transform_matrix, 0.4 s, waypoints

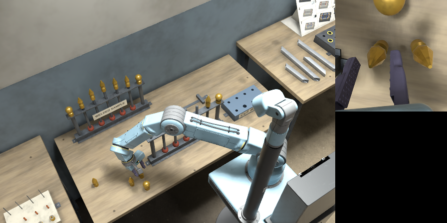R 418 463 64, -32 -12 -94, -36 93 0, 43. Base. Camera -380 672 1562, 55 -28 -79, -52 -85 -6
matrix: -0.876 -0.360 -0.321 0.418 -0.337 0.933 -0.125 0.463 0.345 -0.001 -0.939 0.064; gripper: 0.043
base: 0.000 0.000 0.000

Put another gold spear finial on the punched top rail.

matrix: -0.876 -0.359 -0.321 0.416 -0.337 0.933 -0.124 0.456 0.344 0.000 -0.939 0.025
